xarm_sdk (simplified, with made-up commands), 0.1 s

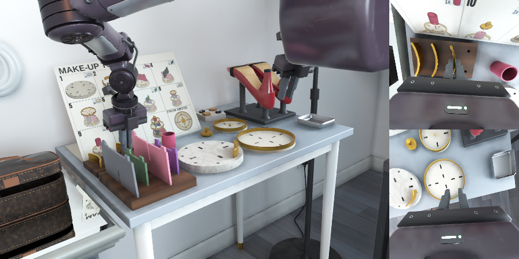R 386 -156 152, 34 -3 -94, -9 -100 0, 20. L 563 281 43, 20 2 -98, 11 -99 0, 5. Base. Camera -330 567 389, 82 -47 -32, -51 -86 -6
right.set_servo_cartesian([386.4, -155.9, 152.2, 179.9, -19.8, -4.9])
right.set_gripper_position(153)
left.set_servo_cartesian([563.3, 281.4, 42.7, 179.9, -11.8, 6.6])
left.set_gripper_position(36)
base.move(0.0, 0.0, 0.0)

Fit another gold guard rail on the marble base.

right.set_servo_cartesian([386.1, -155.7, 152.4, 180.0, -19.8, -4.9])
left.set_servo_cartesian([557.4, 263.1, 70.7, 179.8, -11.7, 8.6])
left.set_gripper_position(0)
